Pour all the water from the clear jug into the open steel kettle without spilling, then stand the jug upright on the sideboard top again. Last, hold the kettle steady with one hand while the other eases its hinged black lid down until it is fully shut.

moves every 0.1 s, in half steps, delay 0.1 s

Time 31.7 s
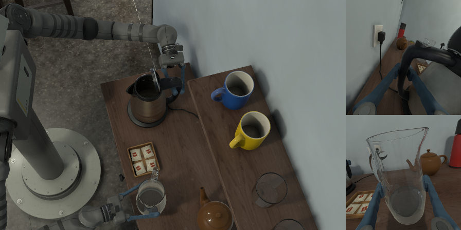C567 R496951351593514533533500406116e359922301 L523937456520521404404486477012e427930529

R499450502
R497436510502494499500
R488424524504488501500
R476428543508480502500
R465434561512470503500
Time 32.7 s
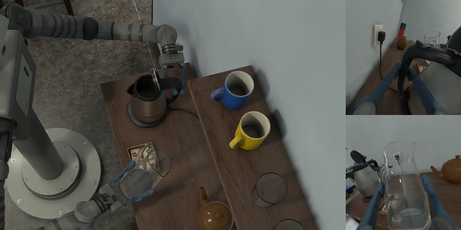C567 R486931369579514560559512420112e361909293 L523937456520521404404486476012e427930529

R452458580517462507500
R451458582517462507500e521514508
R451460582517462507500e525516509
R451458582517462507500e531518508
R451458582517462507500e534518511
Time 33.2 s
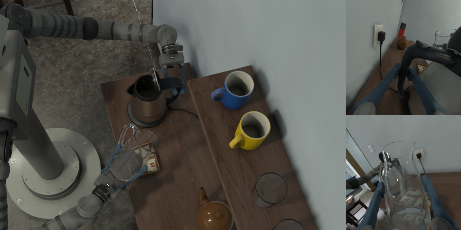C567 R475922388556509582579525444112e365913295 L523937456520521404404486476012e427930529

R450458580517462507500e538522512
R450458580517462507500e543524518
R450458580517462507500e546526521
R450458580519462507500e552530524
R450458580519462507500
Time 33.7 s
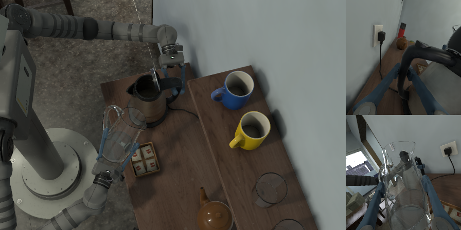C567 R465914405531500595590534471112e374918299 L523937456520521404404486476012e427930529

R450458580517462507500
R450458580516462508500
R450458580516462508500
R450460578516462510500
R452462578516462510500
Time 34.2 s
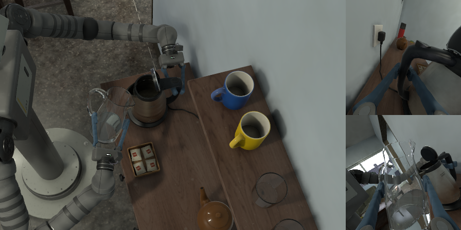C567 R455906422503490599592540501112e387925306 L523937456520521404404486476012e427930529

R458466582514464516500
R463470583513468520500
R470478583509470527500
R475482580508472531500
R477486579506474533500
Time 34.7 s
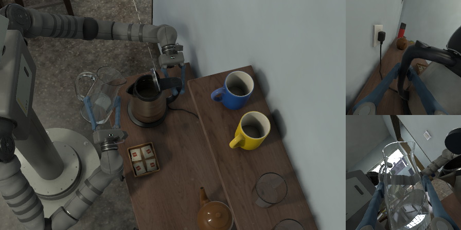C567 R447901439481480596581552527112e401932319 L523937456520521404404486476012e427930529

R479488579506476533500
R480488575504478532500
R481488570504478530500
R486488560503480526500
R489490551503484521500
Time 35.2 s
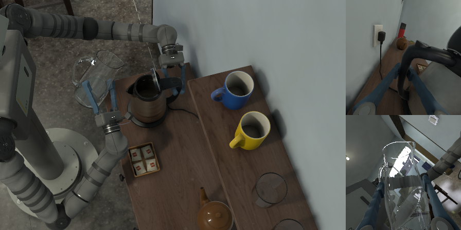C567 R443900453471472592564566540112e409936330 L523937456520521404404486476012e427930529

R492492539502488517500
R493494527503492513500
R496494515502496509500
hold
hold
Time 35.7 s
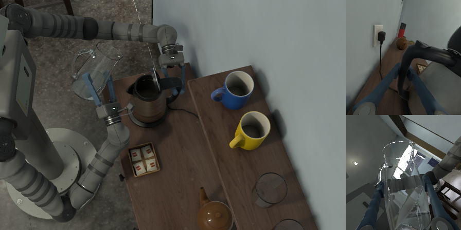C567 R442899460467468589554571545112e413938338 L523937456521521404404486476012e427930529

hold
R502496494500500506500
R504496485
R509498473497502510500
R514498464497504510500
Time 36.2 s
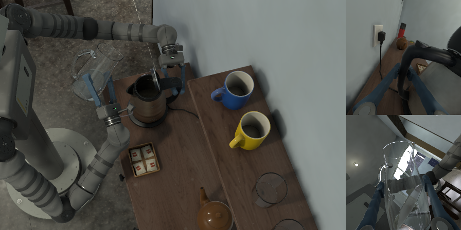C567 R443899459468467589553572545112e412938338 L523937456520521404404486476012e427930529

R518500455496504514500
R521500445496504514500
R525500436496504515500
R528500433495506517500
R529500431495506519500
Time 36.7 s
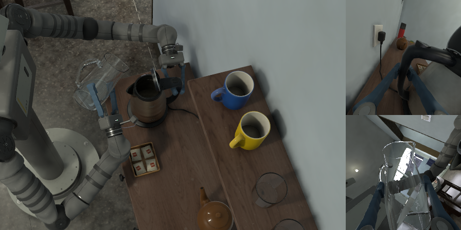C567 R447900448474468591548577541112e408936330 L523937456520521404404486476012e427930529

R530502434492506521500
R532502442490506522500
R532504457489504524500
R528506479489502524500
R524508496488502524500
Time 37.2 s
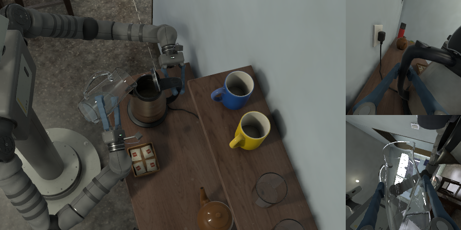C567 R454901435482471594537586534112e403931320 L523937456520521404404486476012e427930529

R519506507489502520500
R516504508491500518500
R513502507494500515500
R511500507495500511500
hold
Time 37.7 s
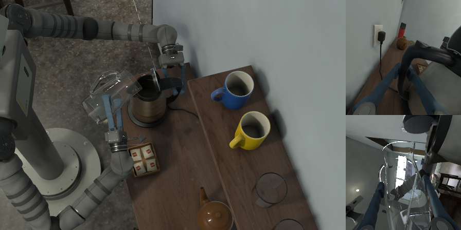C567 R458903436486476596525593527112e405928318 L523937456520521404404486476012e427930529

hold
R500496500
R500496500
hold
hold
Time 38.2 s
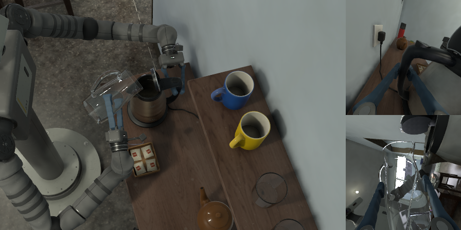C567 R458903436486477596525593526112e406927318 L523937456520521404404486476012e427930529

hold
hold
hold
hold
R501496502498500506500
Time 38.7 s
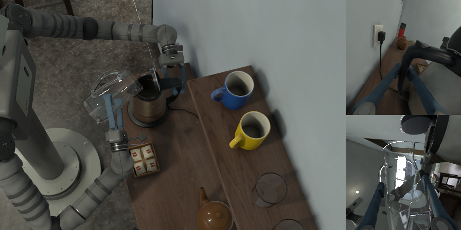C567 R458903436486477596525593526112e406927318 L523937456520521404404486476012e427930529

R503496505495500509500
R506494508494500513500
R508494508494500513500
R506492508494500513500
R505492505493500513500
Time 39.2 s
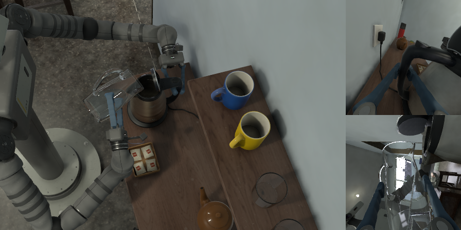C567 R459903438488479597519596523112e407926317 L523937456520521404404486476012e427930529

R503488505493500513500
R503488503494500513500
R503488503495500511500
R502486501495500511500
R501486502495500509500
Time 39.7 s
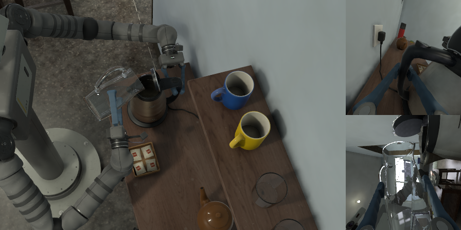C567 R460901438489484598511598517112e409922315 L523937456520521404404486476012e427930529

R501486502495500509500
R503486503495500509500
R504486501495500511500
R504486501495500511500
R504488501495500511500
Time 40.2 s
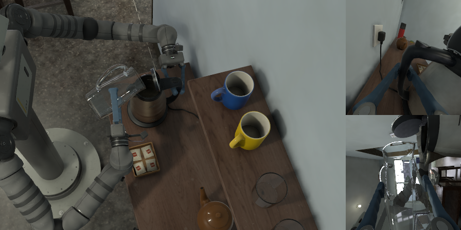C567 R461899439491487599504599513112e411919314 L523937456520521404404486476012e427930529

R503486503497498512500
R501486502497498510500
R503486503495500509500
R503486503495500509500
R503488503495500509500
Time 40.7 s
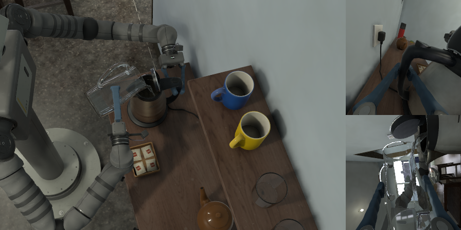C567 R462897439491490599498600509112e413915313 L523937456520521404404486476012e427930529

R502490501498500508500
R502492501
hold
hold
hold
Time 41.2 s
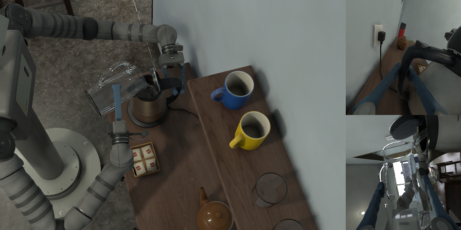C567 R462897439491492599495600508112e414914312 L523937456520521404404486476012e427930529

hold
hold
hold
hold
hold
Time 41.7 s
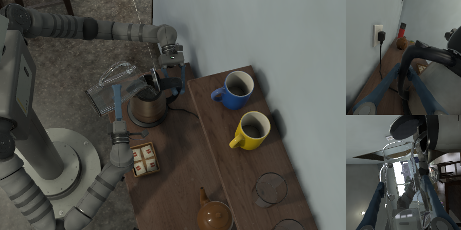C567 R462896439491492599495600508112e414914312 L523937456521521404404486476012e427930529

hold
hold
hold
hold
hold
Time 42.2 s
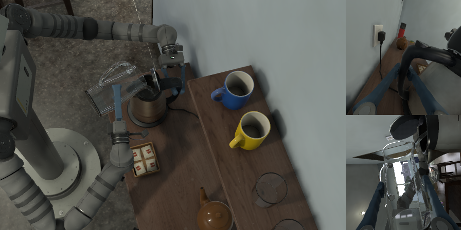C567 R462896439491491599495600508112e414914312 L523937456521521404404486476012e427930529

hold
hold
hold
hold
hold
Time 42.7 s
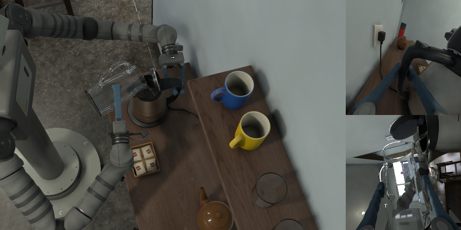C567 R462896439491491599495600508112e414914312 L523937456521521404404486476012e427930529

hold
hold
hold
hold
hold
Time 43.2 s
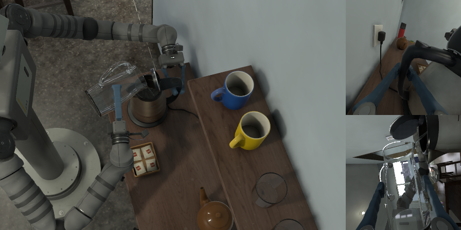C567 R462896439491491599495600508112e414914312 L523937456521521404404486476012e427930529

hold
hold
hold
hold
hold
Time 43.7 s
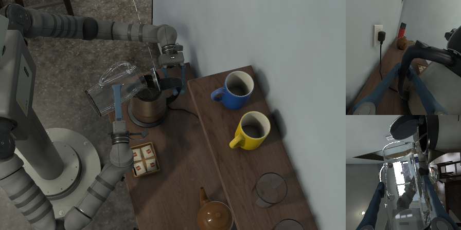C567 R462896439491491599495600508112e414914312 L523937456521521404404486476012e427930529

hold
hold
hold
hold
hold
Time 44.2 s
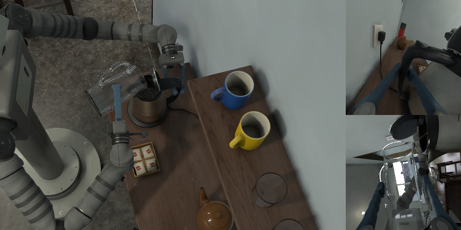C567 R462896439491491599495600508112e414914312 L523937456521521404404486476012e427930529

hold
hold
hold
hold
hold
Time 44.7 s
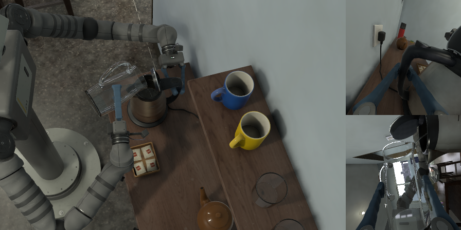C567 R462896439491491599495600508112e414914312 L523937456521521404404486476012e427930529

hold
hold
hold
hold
hold
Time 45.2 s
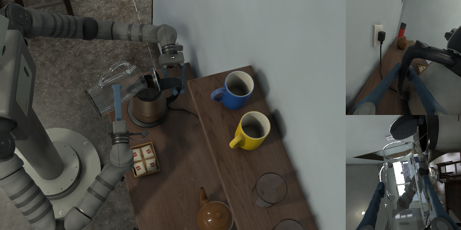C567 R462896439491491599495600508112e414914312 L523937456521521404404486476012e427930529

hold
hold
hold
hold
hold
